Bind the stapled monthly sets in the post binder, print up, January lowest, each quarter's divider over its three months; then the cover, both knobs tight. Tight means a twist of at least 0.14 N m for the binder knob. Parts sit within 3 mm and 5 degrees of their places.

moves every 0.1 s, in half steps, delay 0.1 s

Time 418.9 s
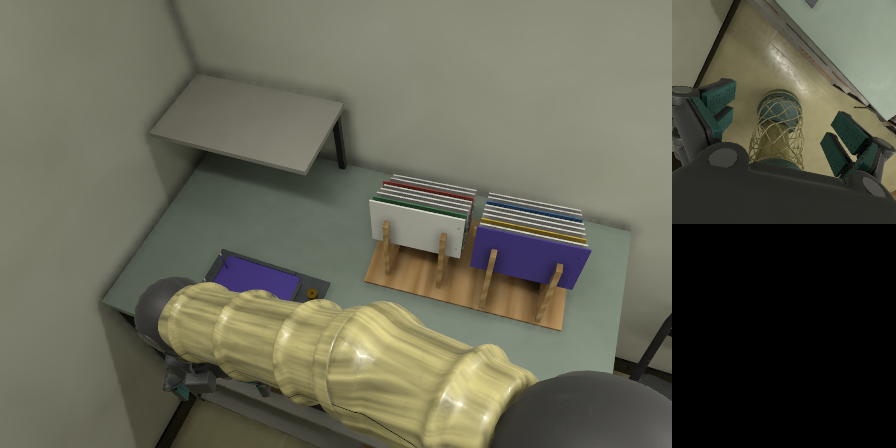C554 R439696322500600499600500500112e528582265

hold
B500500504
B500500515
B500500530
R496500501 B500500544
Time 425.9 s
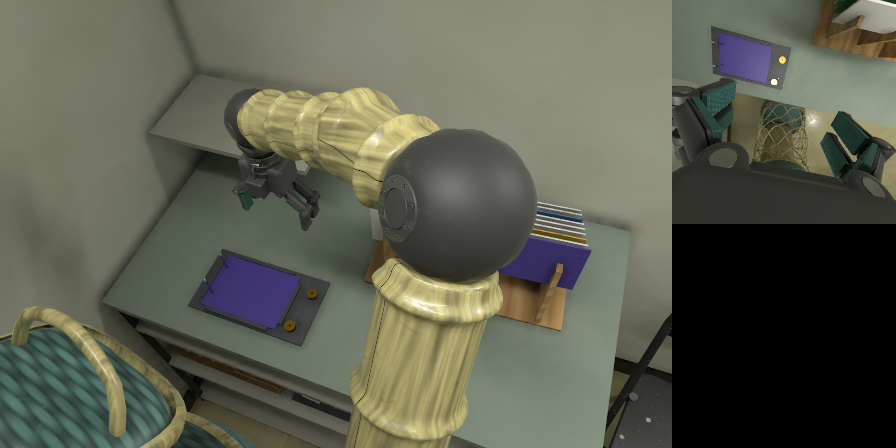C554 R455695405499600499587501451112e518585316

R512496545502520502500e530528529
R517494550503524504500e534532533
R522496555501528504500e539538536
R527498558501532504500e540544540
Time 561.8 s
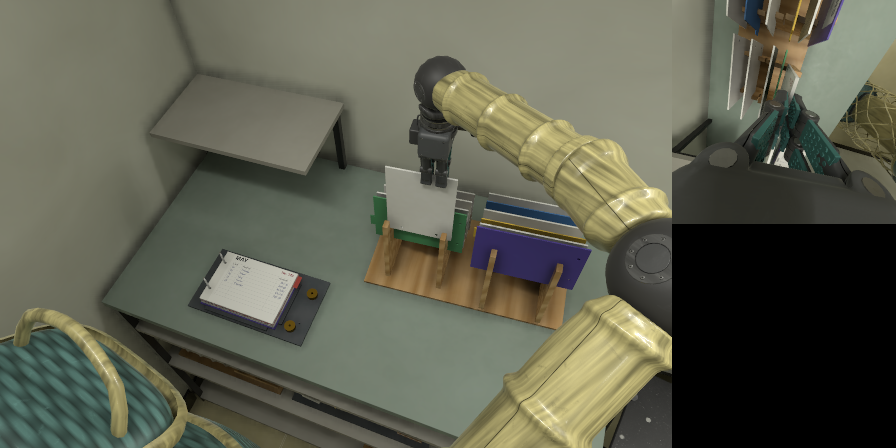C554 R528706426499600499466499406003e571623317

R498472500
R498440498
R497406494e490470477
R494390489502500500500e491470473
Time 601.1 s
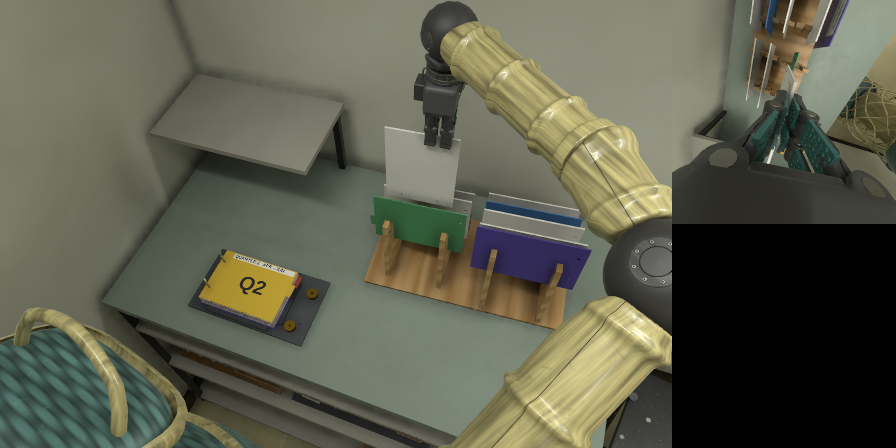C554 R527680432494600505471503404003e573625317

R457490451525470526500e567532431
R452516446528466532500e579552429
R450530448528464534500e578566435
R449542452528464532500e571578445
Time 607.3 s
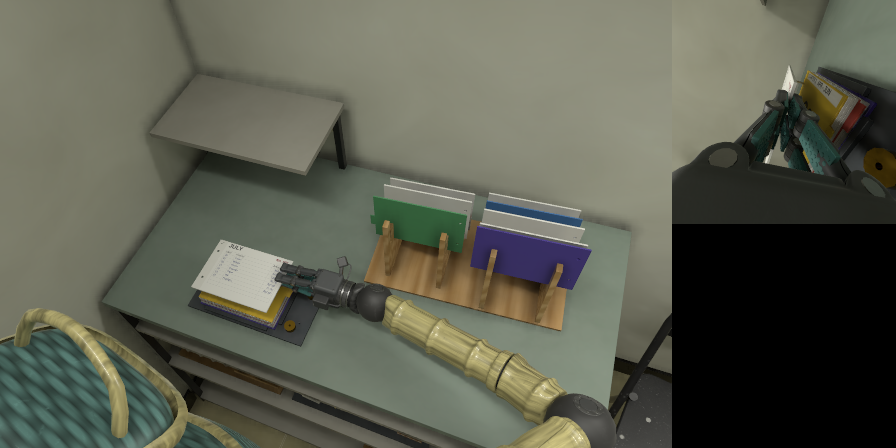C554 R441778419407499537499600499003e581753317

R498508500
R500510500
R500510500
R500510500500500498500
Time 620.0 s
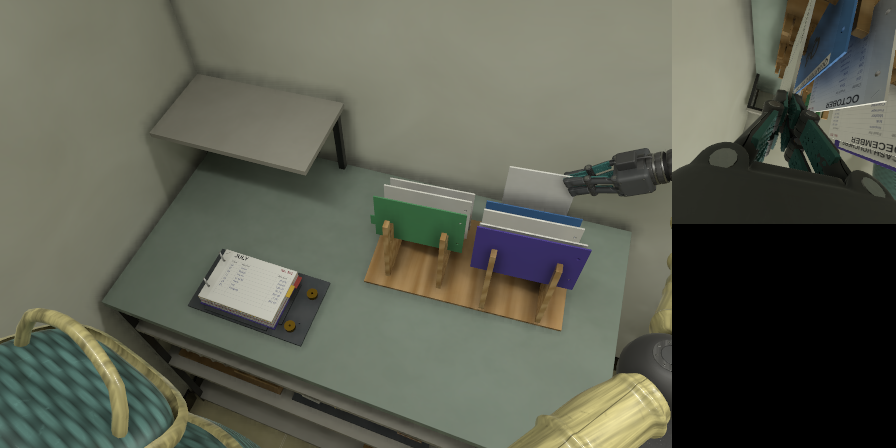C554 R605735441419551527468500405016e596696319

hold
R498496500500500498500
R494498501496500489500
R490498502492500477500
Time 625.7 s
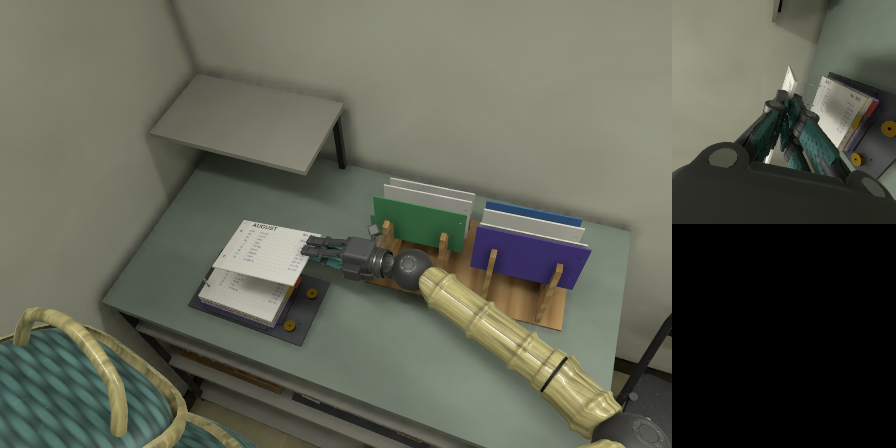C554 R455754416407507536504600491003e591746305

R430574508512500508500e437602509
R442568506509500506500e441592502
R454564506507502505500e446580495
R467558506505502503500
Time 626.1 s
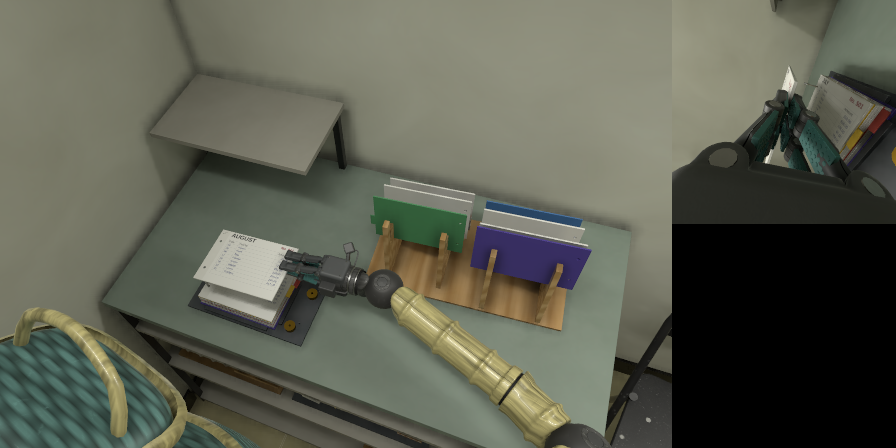C554 R444767418407501537500600498003e578767306

R476552502505502503500
R488542502
R494532501
R498518500
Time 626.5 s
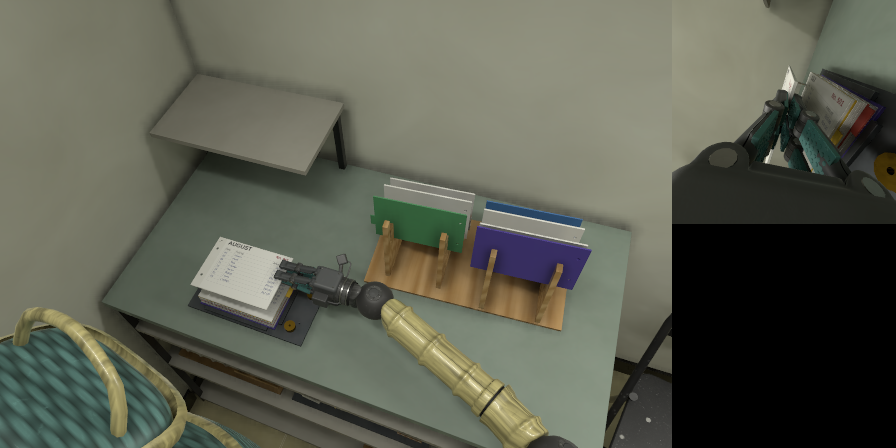C554 R441776419407499538498600500003e572775304

R498506498
hold
hold
hold
R500502500
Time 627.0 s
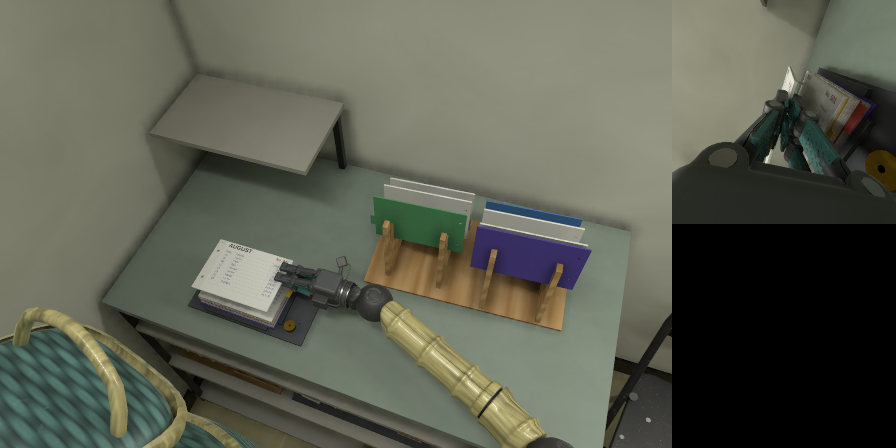C554 R441777419407499538499600500003e571775304

R500504502
R500504500
R498506500
R498508500
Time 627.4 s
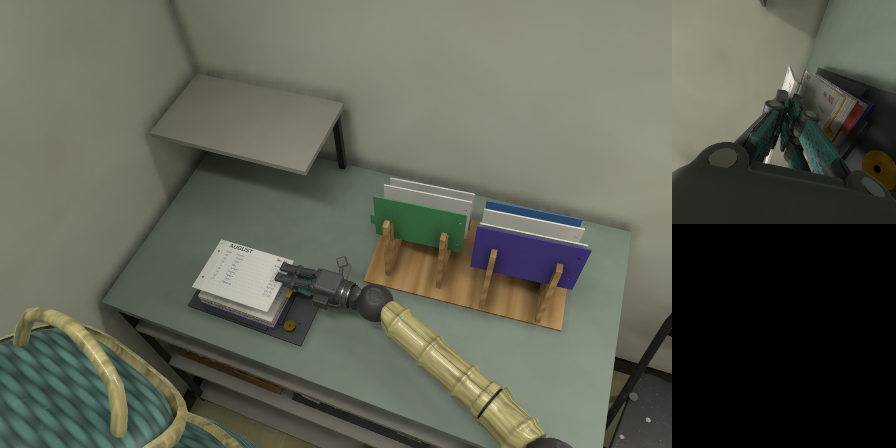C554 R441778419407499538499600500003e571776304

R500510500
R500518500500500498500
R500522498499500496500
R498516500496500491500
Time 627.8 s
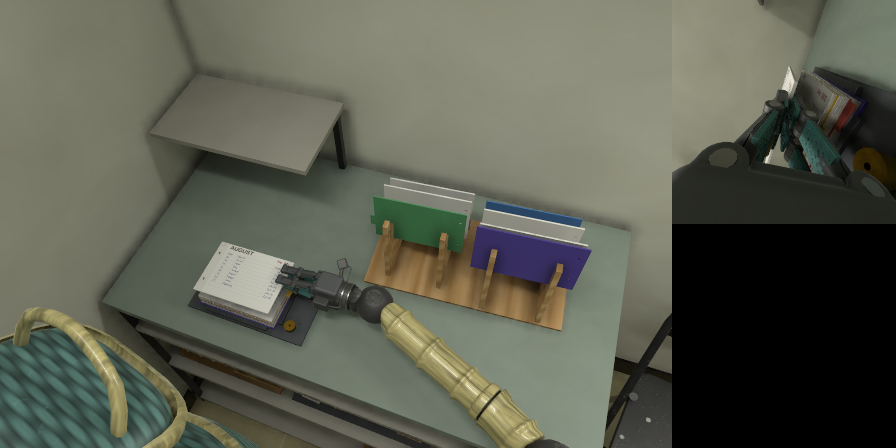C554 R441782419407500538500600500003e571777304

R498510500494500487500e526450530
R498502500496500489500e521460525
hold
R500498500
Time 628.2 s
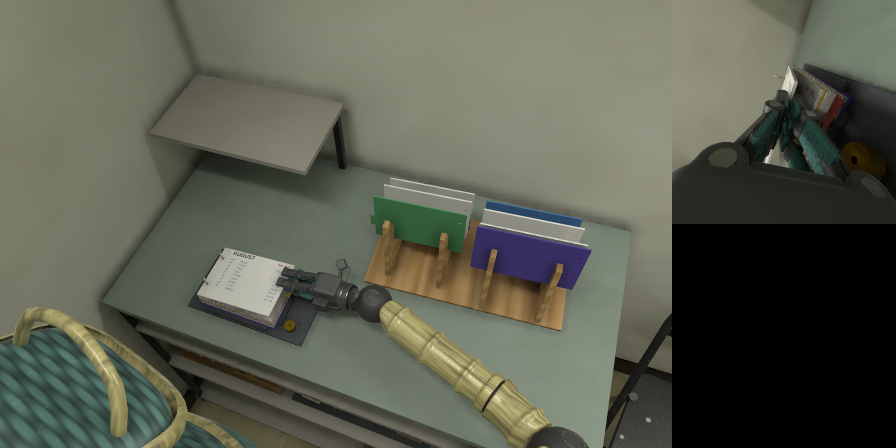C554 R440784419408508538508600496003e575769308

hold
R500500500500500500510
R500500500500500500506
hold
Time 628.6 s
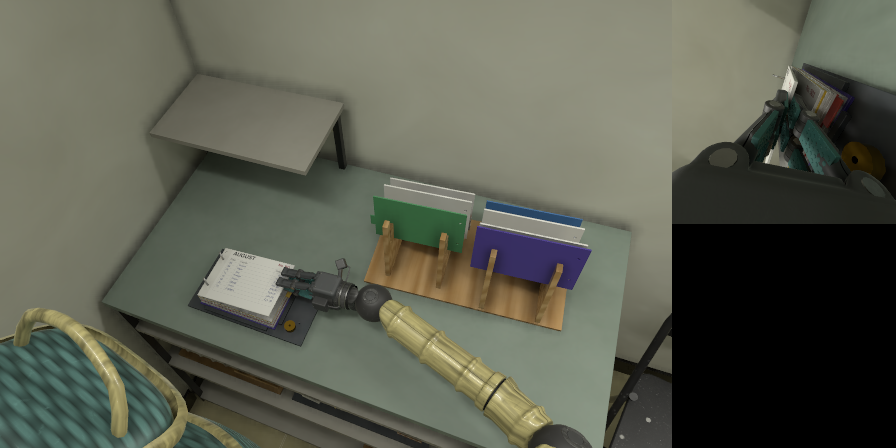C554 R440784419408509538508600496011e575769308

R498500498
R500498498
R511498494494500491500
R527496489490500479500
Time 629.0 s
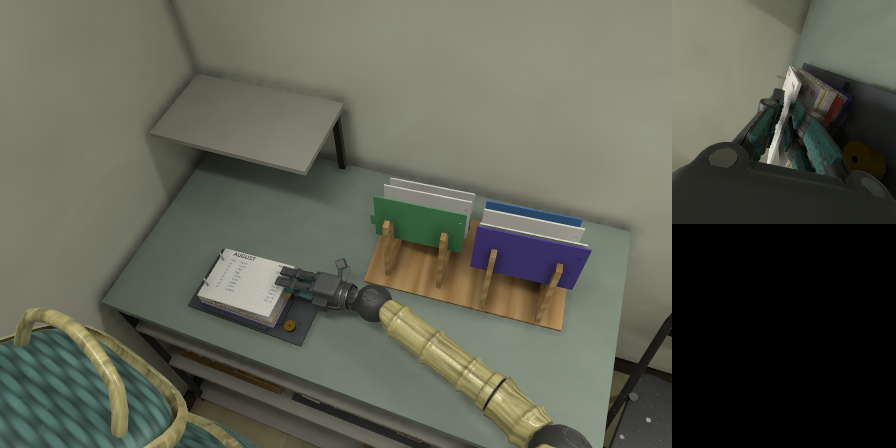C554 R441784419408510538509600496012e577765310

R538488487489498473500e561374534
R542478486489498473500e552374529
R539450493486496478500e544374529
R535420502481494485500e534374531
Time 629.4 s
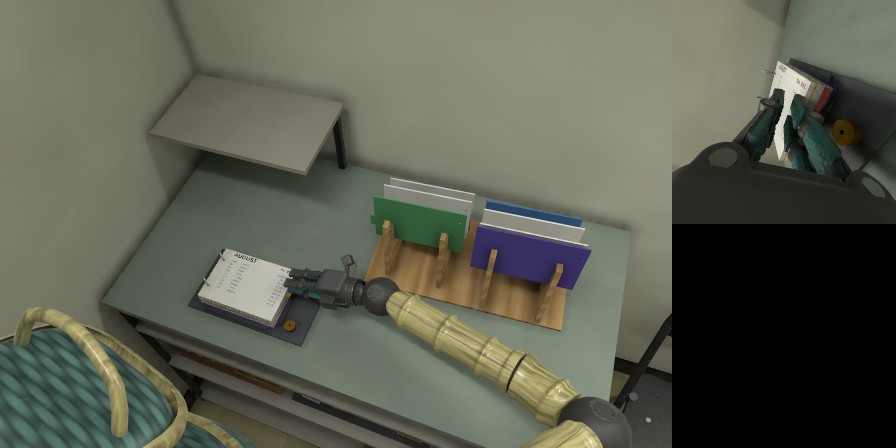C554 R449780416411529536526596488012e588739316

R530414511477494486500e520376535
R525422516475494482500e509376539
R524428520475494482500
R527430524472498481500
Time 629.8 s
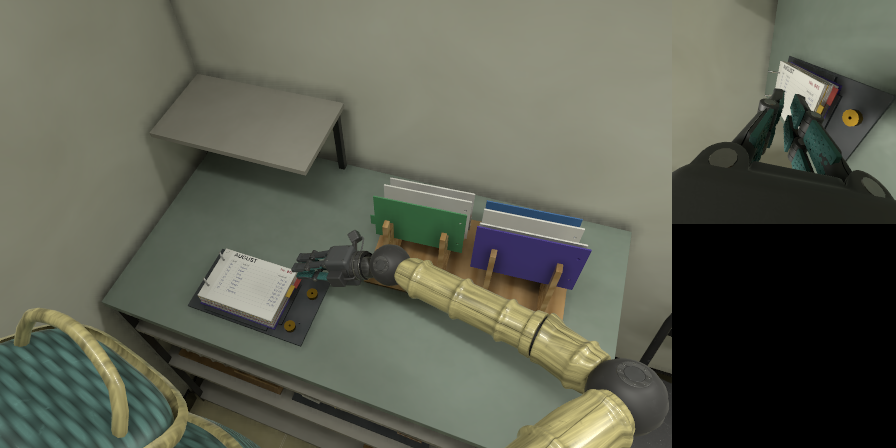C554 R456761418415547524539587471012e592713323

R531430527470504477500
R534428533469508475500e480376534
R539430536471512473500e476378527
R541432539472518470500e466368526
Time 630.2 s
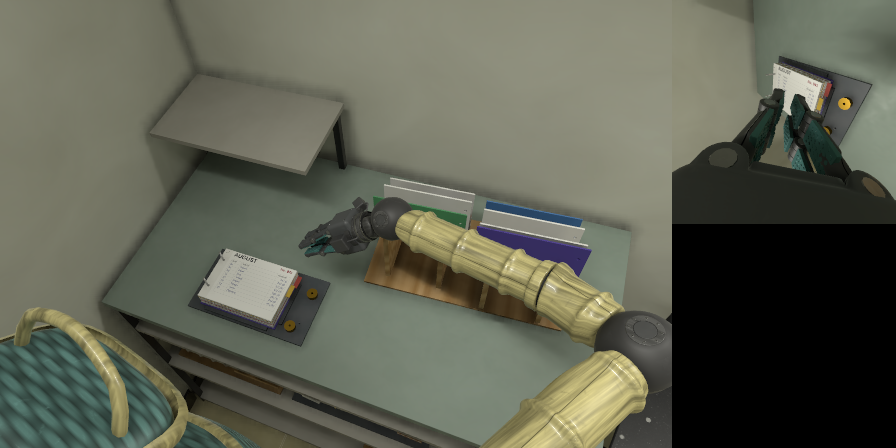C554 R463748424424563517550573453012e588686330

R546434543474526468500e459368523
R546438545476530466500e451370521
R546444545477532463500e443376520
R546450545479534463500e436386519
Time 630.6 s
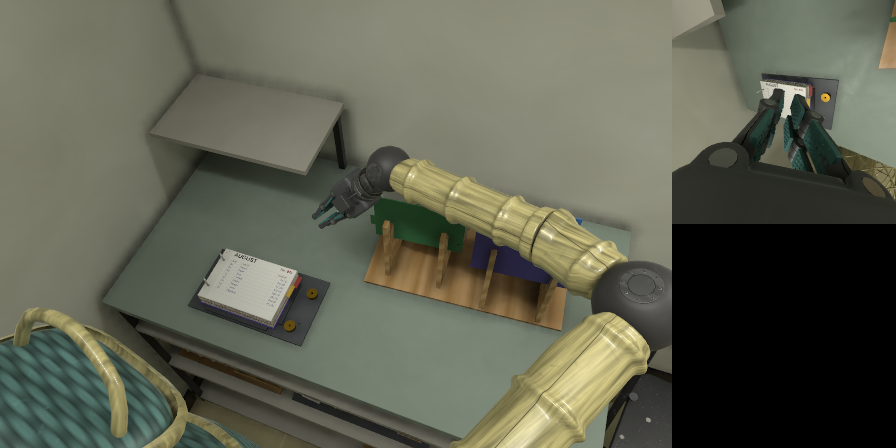C554 R475732434448584515552545427012e579658334

R546458545482534465500e430396520
R548462544484534464500e425406523
R546470543485536462500e421418526
R544476541487536462500e418430529
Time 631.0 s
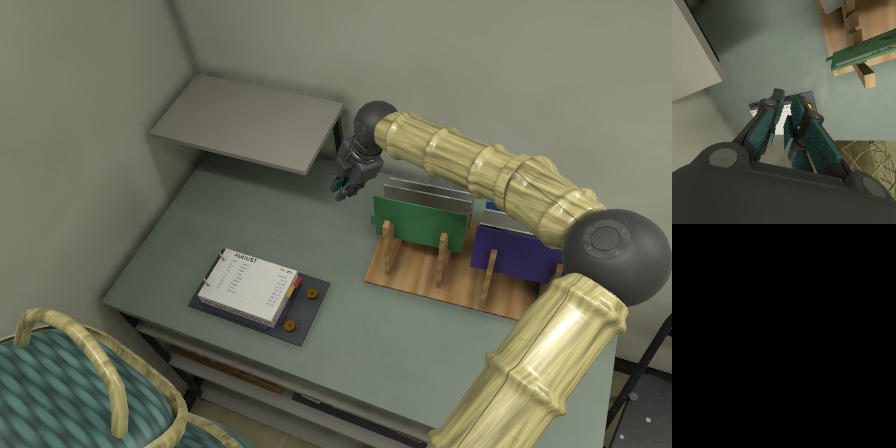C554 R484725442472595514541524412012e563638339

R543484537487536464500
R543488535487538464500
R538494532489538463500
R535500528489536463500e410476540
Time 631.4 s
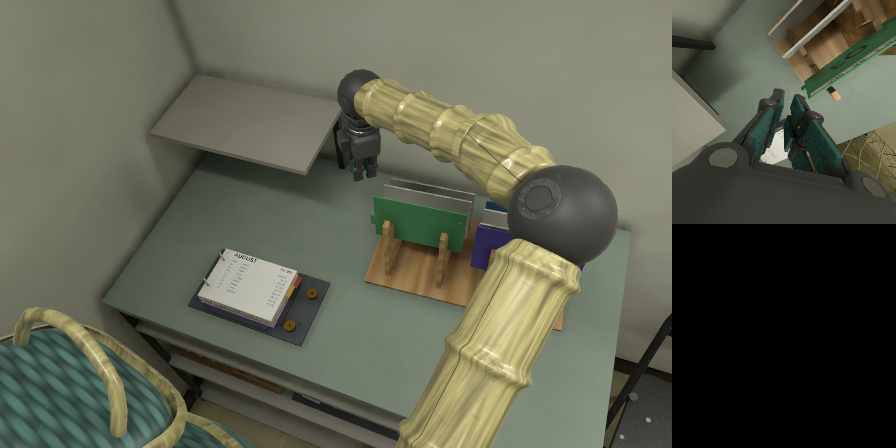C554 R494721450502600507518507402012e545626346

R533508525489536463500e412490542
R532516521491538463500e411500546
R528520519491536463500e413510546
R523526516492534465500e417522547
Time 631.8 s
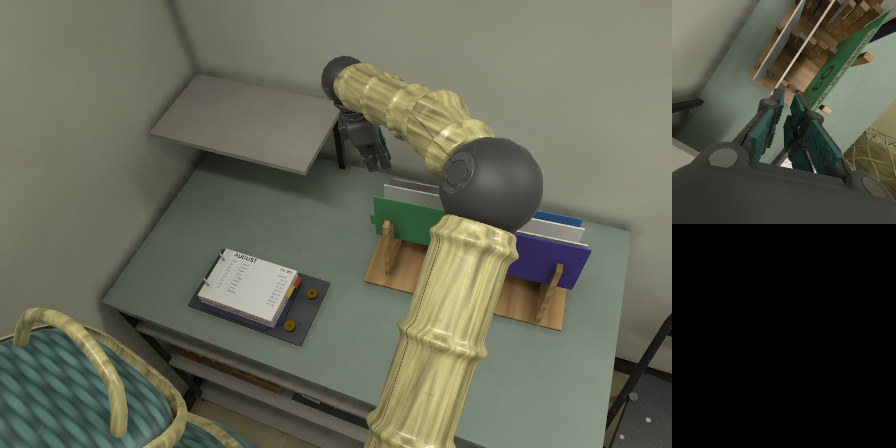C554 R503723456532594493487497401012e527626355

R520536511492532469500e429532545
R518544509494526475500e443540543
R511546506497518482500e459538534
R504544501498510488500e476532525
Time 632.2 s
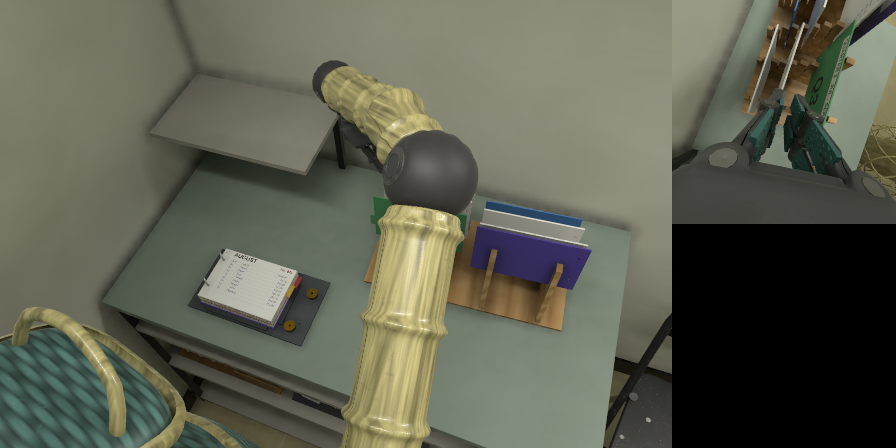C554 R507730458546587482468497405012e514633364

R500528500499504494500
R498514500
hold
R500500498
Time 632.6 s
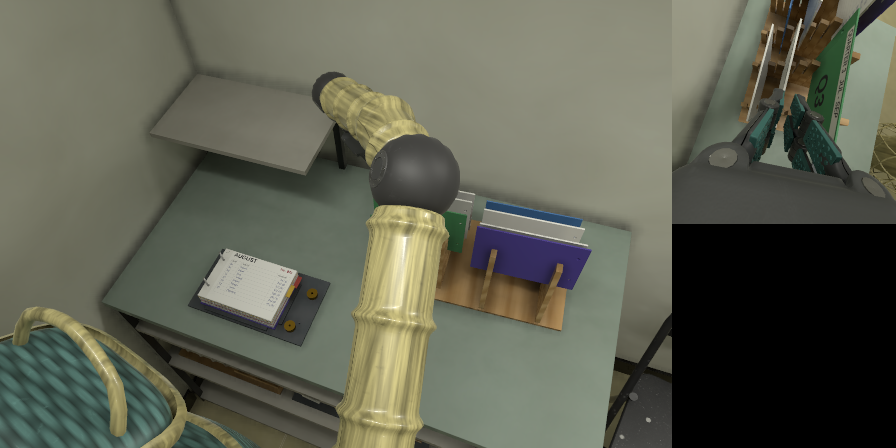C554 R507735458548585479464498407012e513636365

hold
hold
R498522500
R498544502502498500500
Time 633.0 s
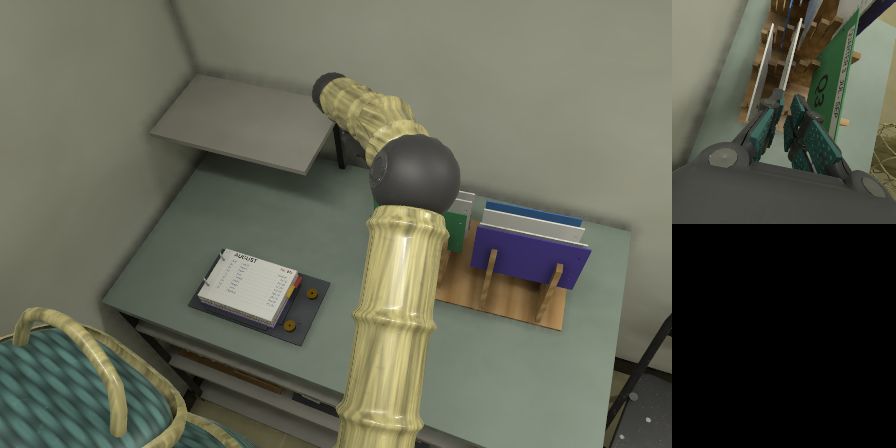C554 R507736458548585480465498406012e513636366

R498554502
R498552500e502528512
R498550498e504530513
R500542500e502524510
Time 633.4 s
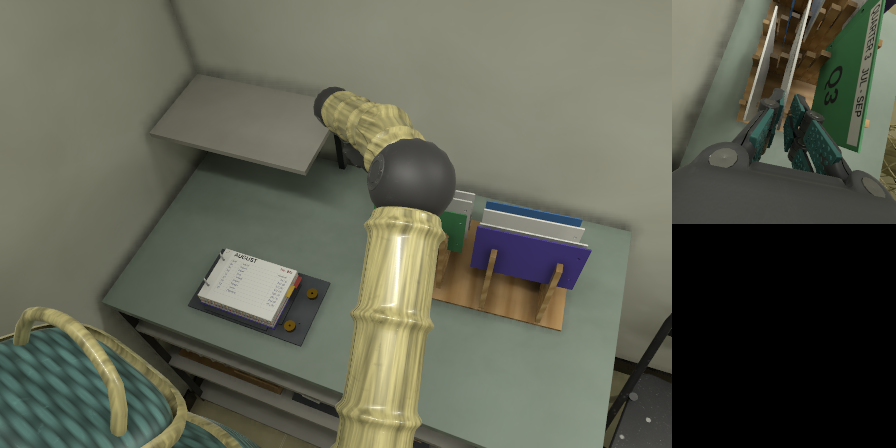C554 R507747458549585480465498406012e513642369

R500526500
hold
hold
hold
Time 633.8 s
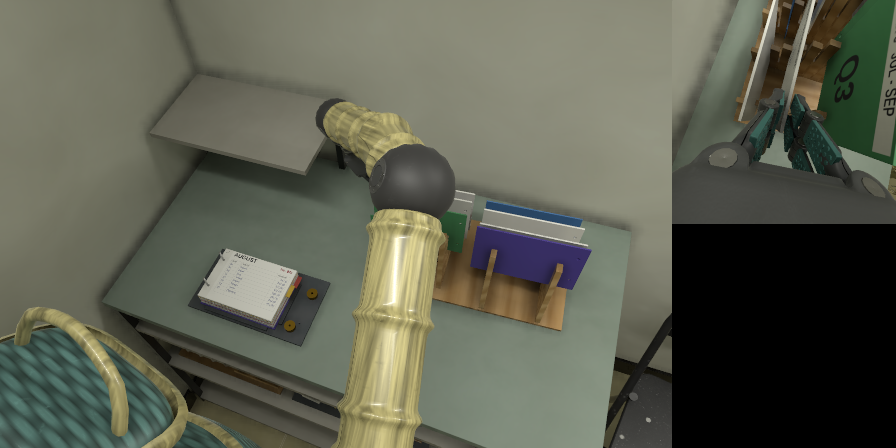C554 R507751458549585481465499406012e513644369

hold
R498500500500500500488
hold
hold
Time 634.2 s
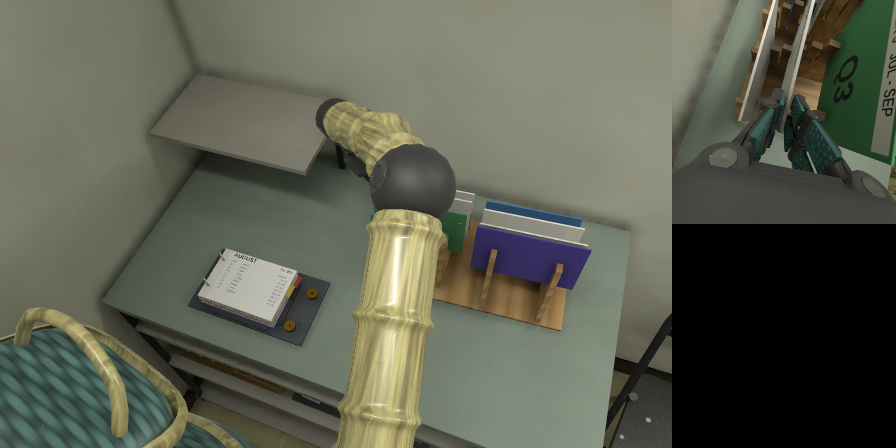C554 R507751458549585481465499406003e513644369

hold
hold
hold
R506472499501500504500
R511442496504500509500
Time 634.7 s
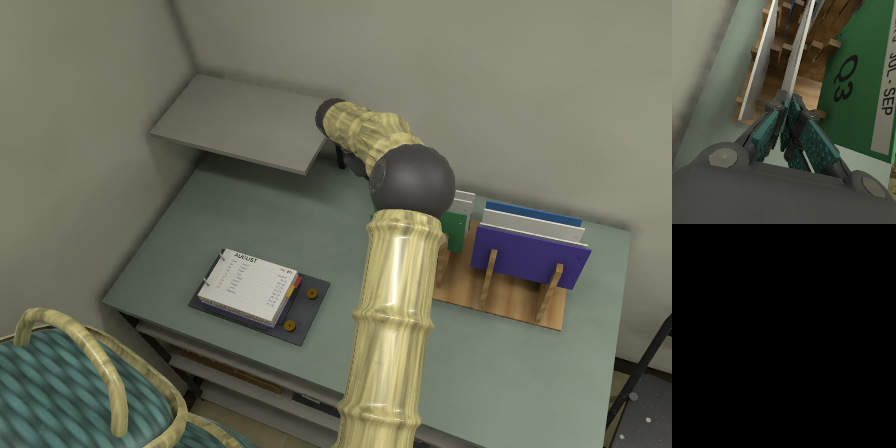C554 R507750458548586481465498406003e513643368

R515412493507500515500e548446461
R517394491507500519500e559444453
R515390493509500527500e569444445
R509396494510500535500e579454441
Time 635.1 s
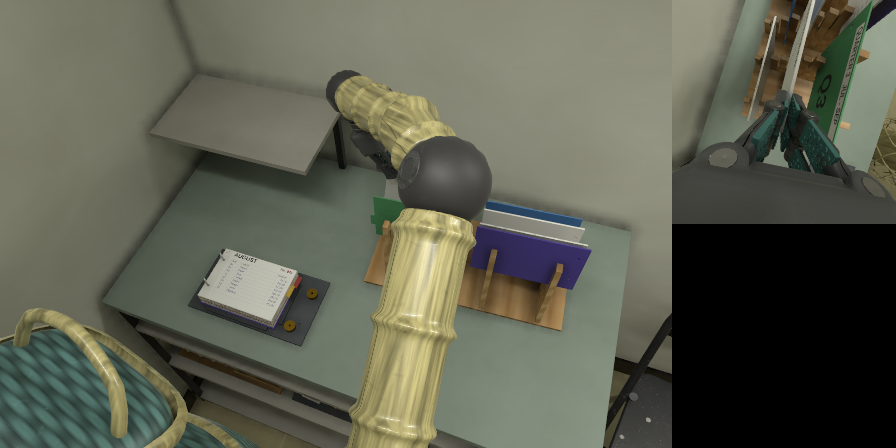C554 R511728457534593487466499406003e526630358

R505410493514500542500e591470439
R508426490515500548500e605490437
R524446486517500550500e618508432
R540462483517500552500e626524429
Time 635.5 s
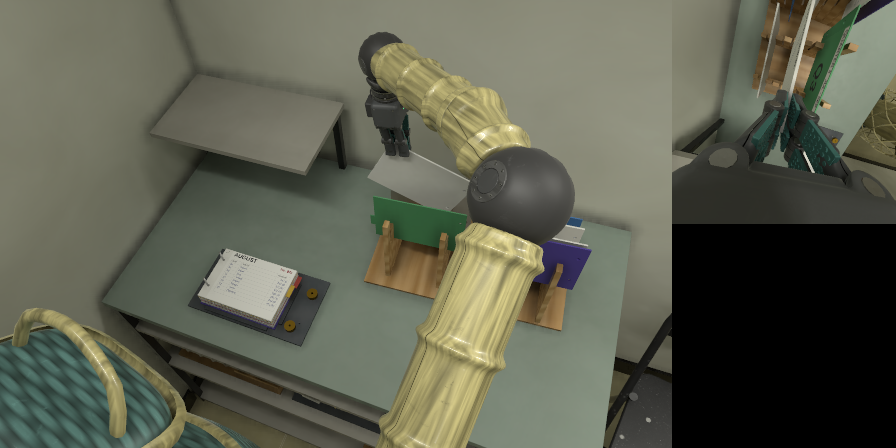C554 R513711454501600499467499406003e548626343

R545472480515500552500e626542429
R547480479515500550500e620556430
R549498477517500550500e616572431
R550512475517500552500e611586430
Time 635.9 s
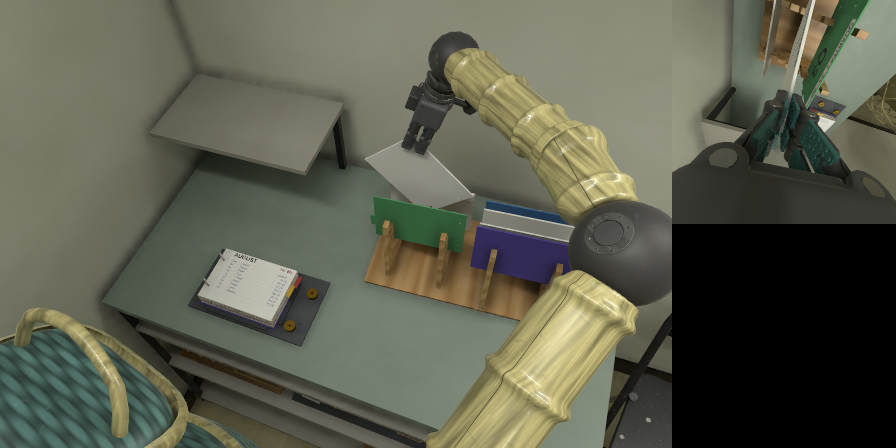C554 R523707450464592512467499406003e574638328

R554520474517500550500e602598433
R555526476517500548500
R549536481514500544500
R542542484513500538500
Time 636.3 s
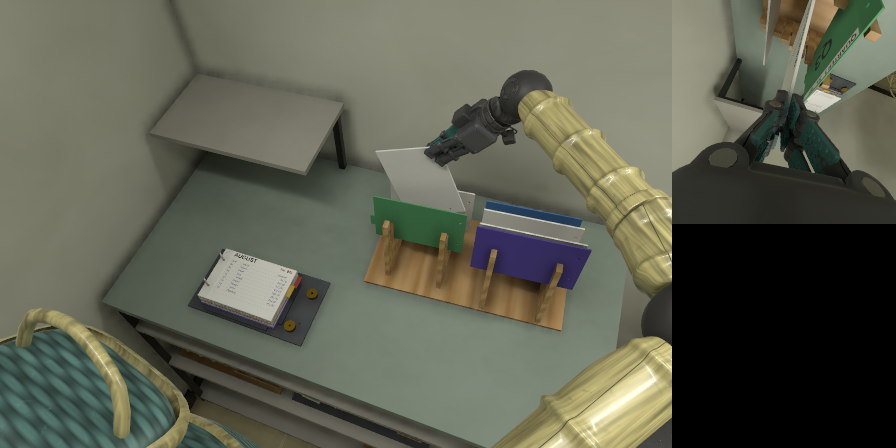C554 R536713444431569523468499405003e593658314

R536544486510500535500
R532540486510500531500
R523536492508500521500
R511530496504500509500e512544490
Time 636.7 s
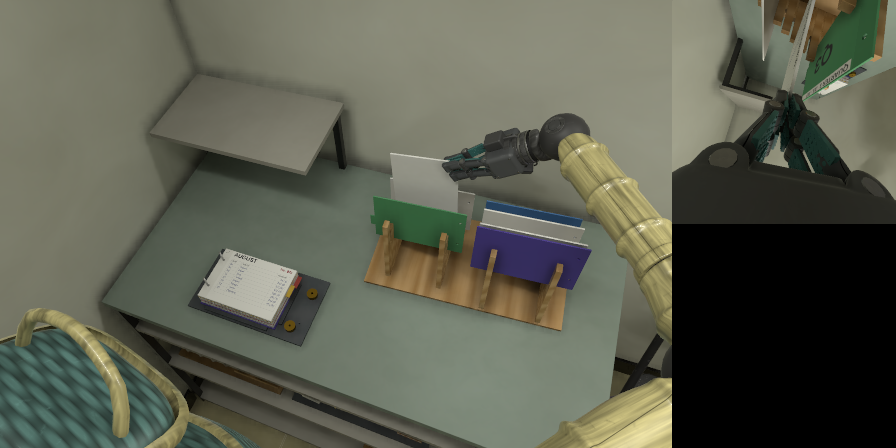C554 R542720442420554527468499405003e600674308

R502518498e506522497
R498506498500500502500e502508500
hold
hold
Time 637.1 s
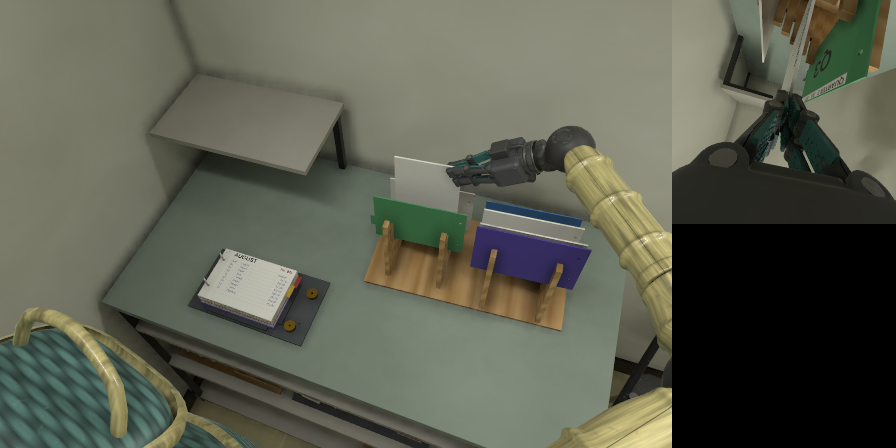C554 R543722442419552527468500405003e601678307

R498502500498500498510
R498502500498500498506
hold
hold
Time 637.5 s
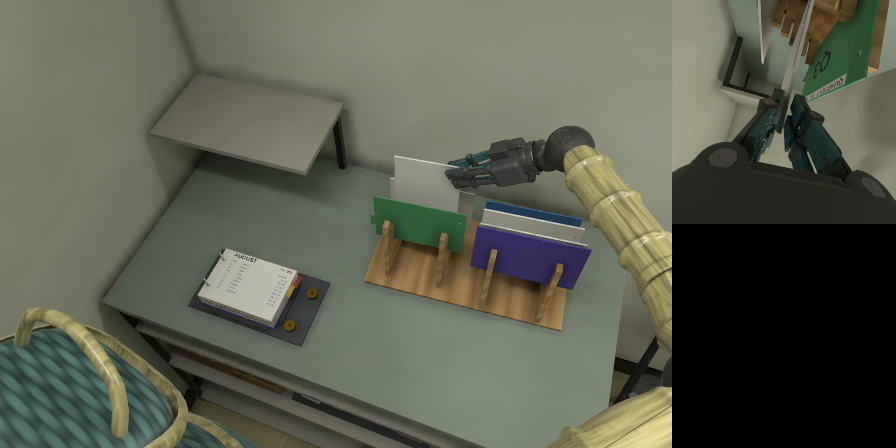C554 R543723442419552527468499405012e600677307

R496498501500500498500
R494498501496500489500
R491498504492500475500
R485494505487500464500
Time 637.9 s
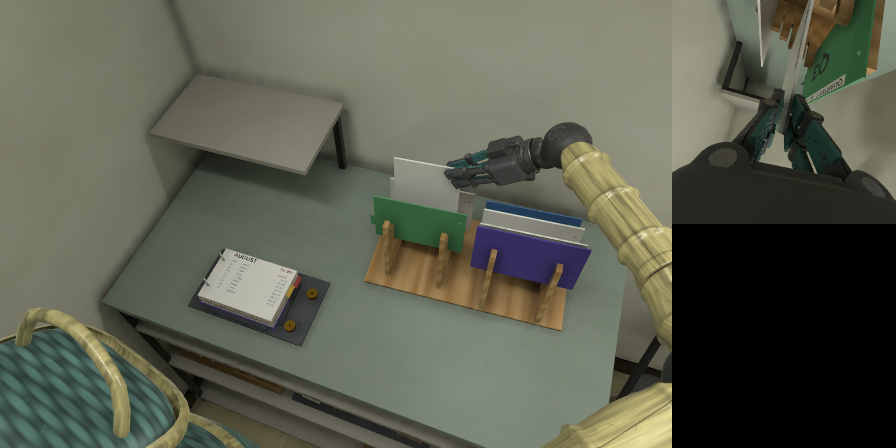C554 R542723442424560525468499405012e599672309

R481492505486500454500
R481490505483500448500e448404542
R483490505482500446500
R485492507482500446500
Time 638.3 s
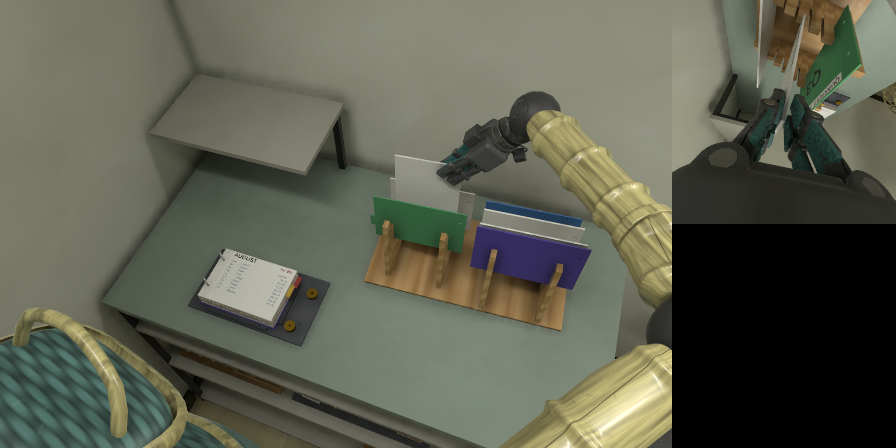C554 R538722443451586516467499406012e588652317

R485490507480500447500
R483490505481500449500e412422556
R483492505483500452500e416436551
R489494504487500462500e428450541
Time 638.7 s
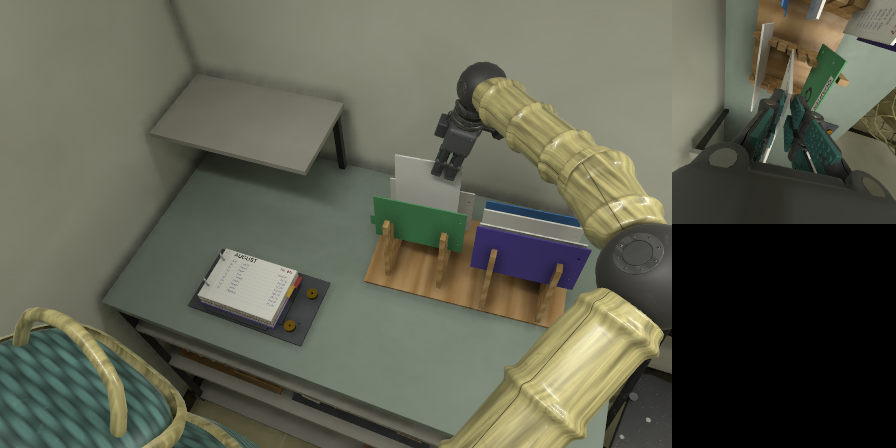C554 R535720445486599503467498406012e571635329

R492494503491500473500
R496498501495500485500
hold
hold
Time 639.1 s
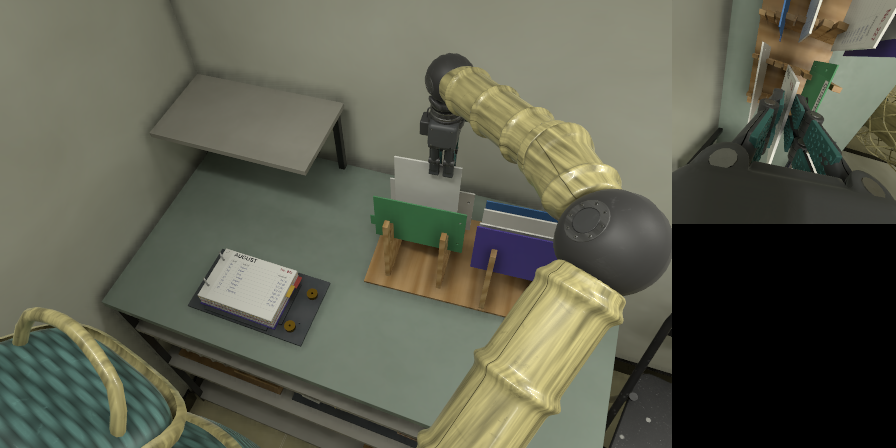C554 R534719445499600499466499406012e563630333

hold
hold
R496500501
hold
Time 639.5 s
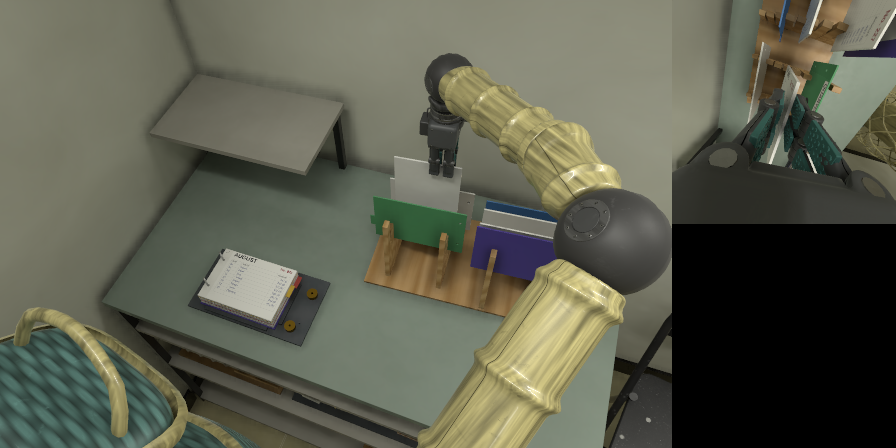C554 R534719445499600499466499406012e563630333

R498500498
hold
hold
hold
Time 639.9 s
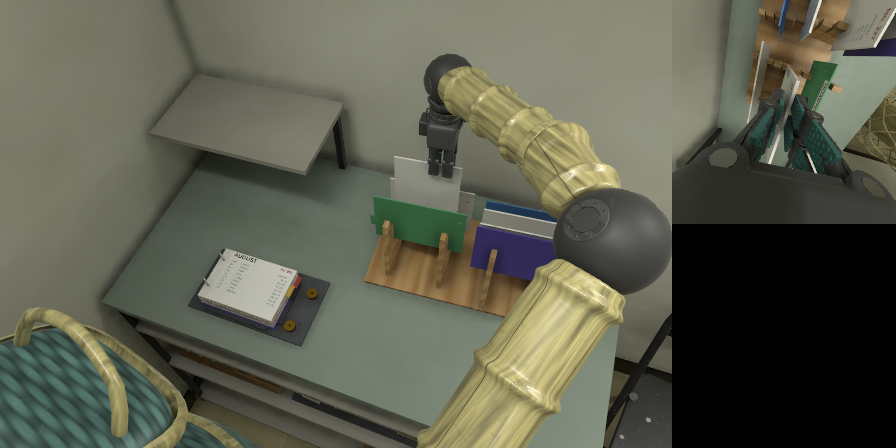C554 R534720445499600499466499406012e563630333

R498500500500500500488
hold
R500500500
hold
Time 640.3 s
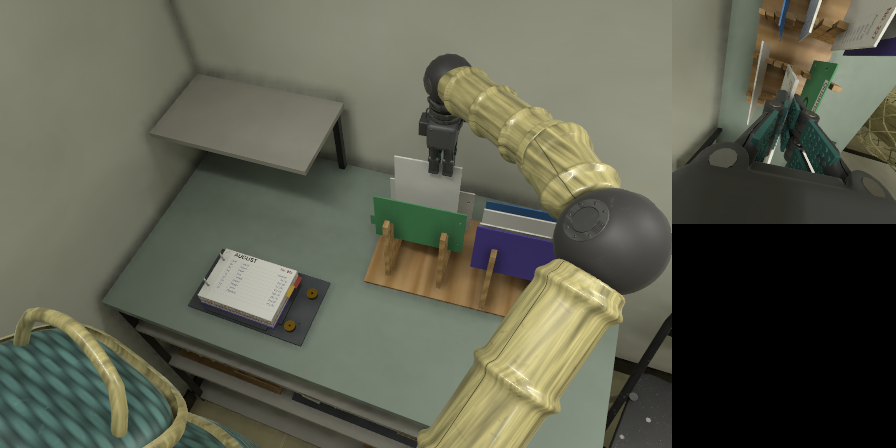C554 R534720445499600499466499406003e563630333

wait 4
R500498500
hold
R500498500
hold
hold
R500472500
R500440500e496482489
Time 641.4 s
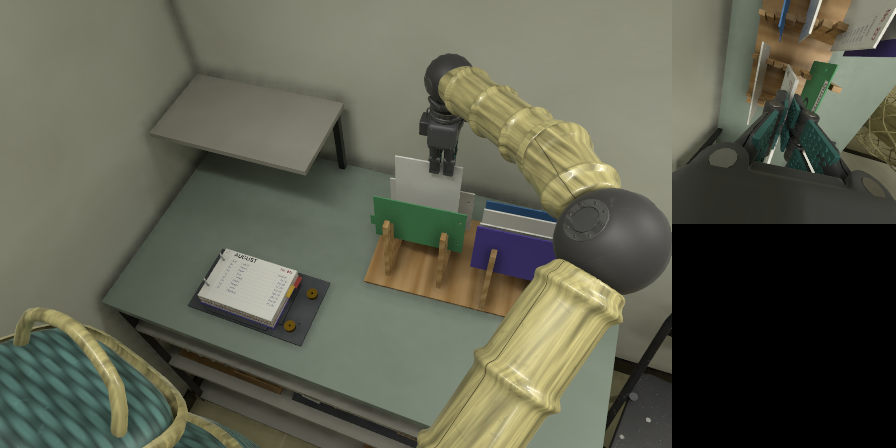C554 R534719445499600499466499406003e563629333

R501408504e492476487
R501392508e486470488
R495392507503496504500e489470486
R482408503508490509500e500476478
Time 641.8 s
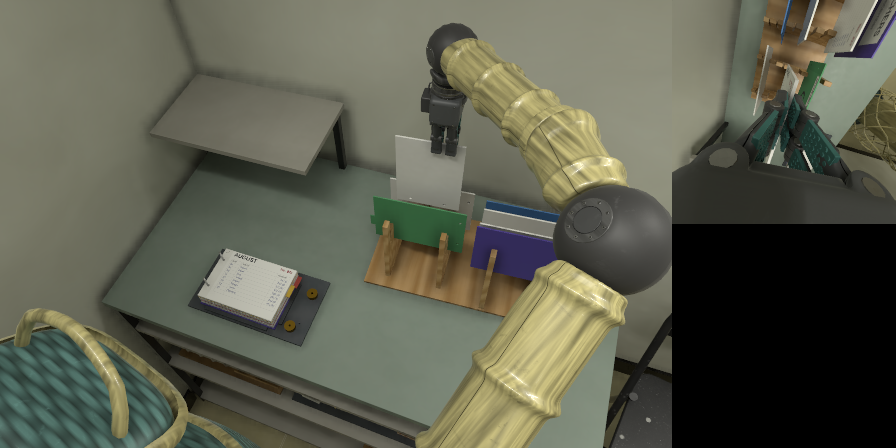C554 R534696446498600500468499405003e561623329

R465454498517478515500e525496469
R446500493526468522500e551518465
R440526492529464525500e563536465
R437534489529462525500e565550468
